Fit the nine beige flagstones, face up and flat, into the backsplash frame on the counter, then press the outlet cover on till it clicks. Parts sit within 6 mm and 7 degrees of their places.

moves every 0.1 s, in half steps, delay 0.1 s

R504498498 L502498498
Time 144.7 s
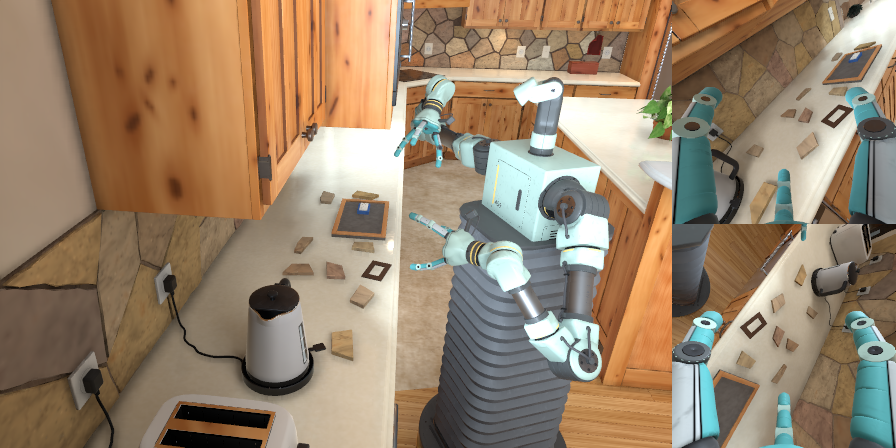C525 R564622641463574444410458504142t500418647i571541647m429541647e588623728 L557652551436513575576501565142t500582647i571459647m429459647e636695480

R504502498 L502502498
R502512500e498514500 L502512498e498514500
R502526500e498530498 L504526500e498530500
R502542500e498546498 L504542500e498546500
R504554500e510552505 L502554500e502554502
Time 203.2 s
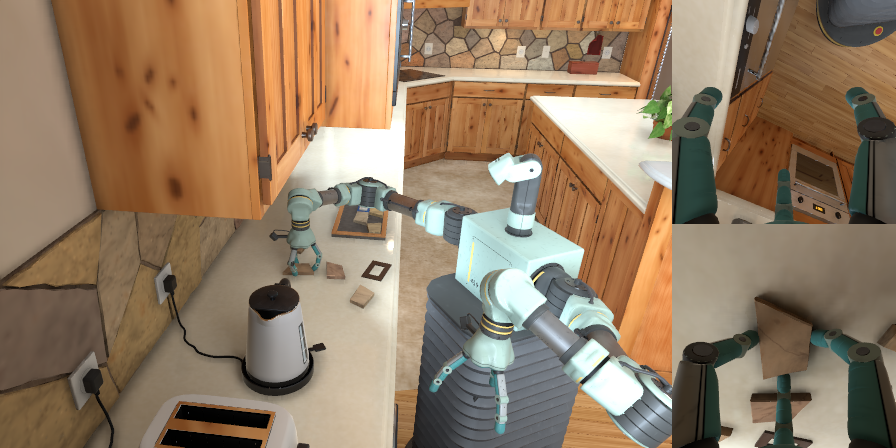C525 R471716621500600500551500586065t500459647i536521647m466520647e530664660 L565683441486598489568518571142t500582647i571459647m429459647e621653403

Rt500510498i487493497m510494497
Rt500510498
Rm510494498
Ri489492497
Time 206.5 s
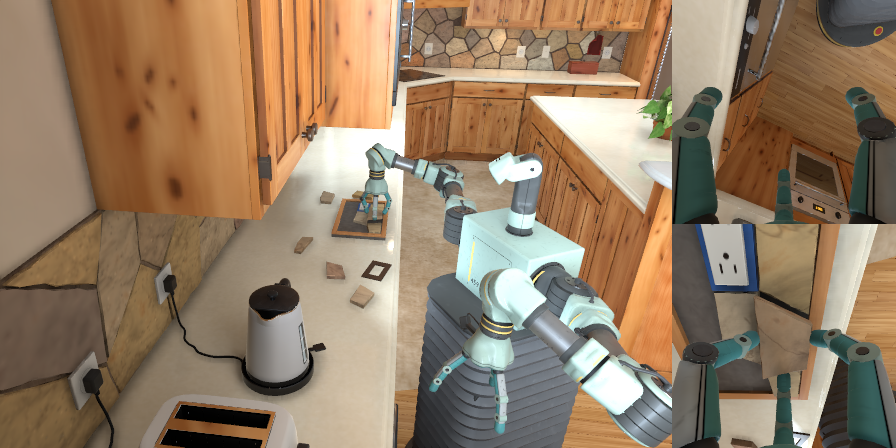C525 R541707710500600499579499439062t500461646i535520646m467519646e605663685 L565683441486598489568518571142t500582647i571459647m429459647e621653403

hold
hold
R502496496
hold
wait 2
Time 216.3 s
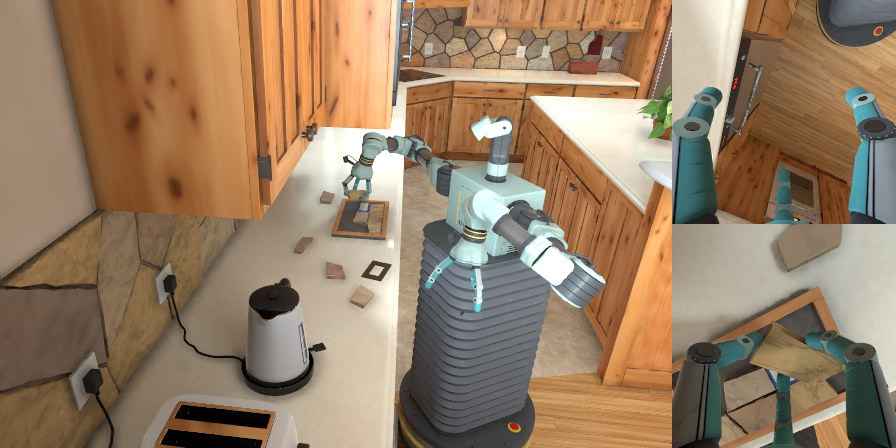C525 R519699732472595514579515559057t500464646i531518646m467518646e579661775 L580683534486598489567518572142t500582647i571459647m429459647e636653497

R465508352502412474500
R464514356500412468500i489495497m512495497
R468520368498420464500
R473526388498432464500
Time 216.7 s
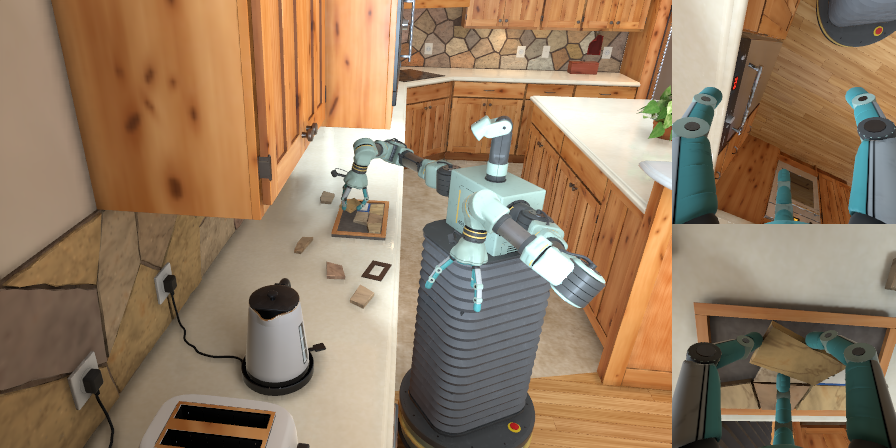C525 R514701709483598504545504589057t500464646i531518646m467518646e554663763 L580683534486598489567518572142t500582647i571459647m429459647e636653497

R481530419498452472500
R489530447497468480500
R496522474499484490500
hold
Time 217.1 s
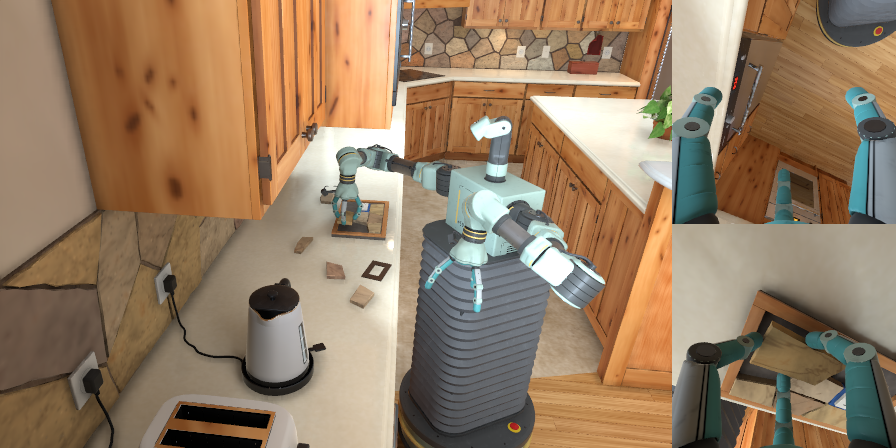C525 R510707694500600500517500599057t500464646i531518646m467519646e543666754 L580683534486598489567518572142t500582647i571459647m429459647e636653497

hold
hold
hold
hold
hold
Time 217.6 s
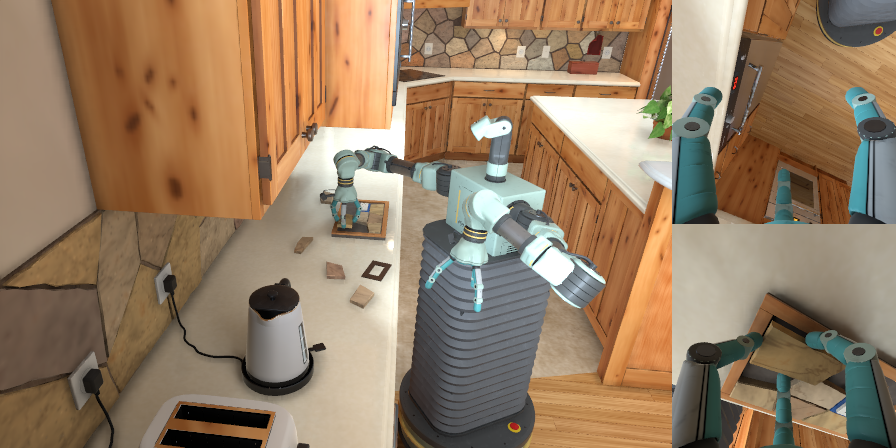C525 R510708694500600500516500599057t500464646i531518646m467519646e543666754 L580683534486598489567518572142t500582647i571459647m429459647e636653497

R502496502
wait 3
R504496500500500502500
R506496500498498508500
R508498502495498514500
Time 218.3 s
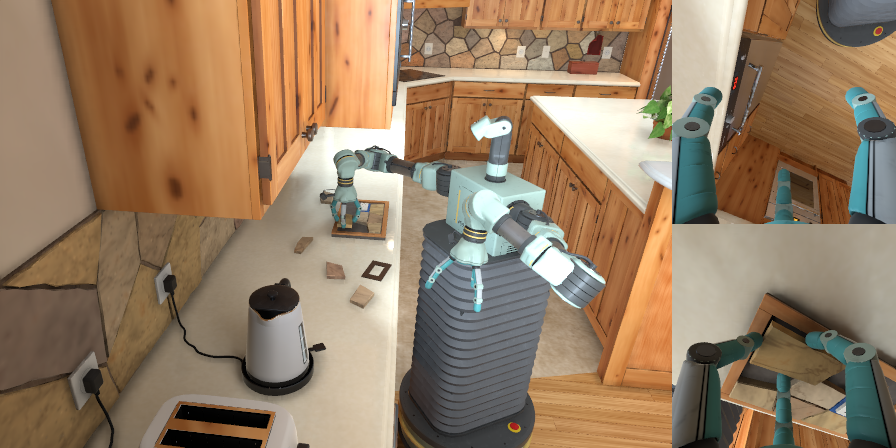C525 R510708694499600500516501599057t500464646i531518646m467519646e544666754 L580683534486598489567518572142t500582647i571459647m429459647e636653497

R508502502495498514500
R506506502495498510500
R506508500
R504508500
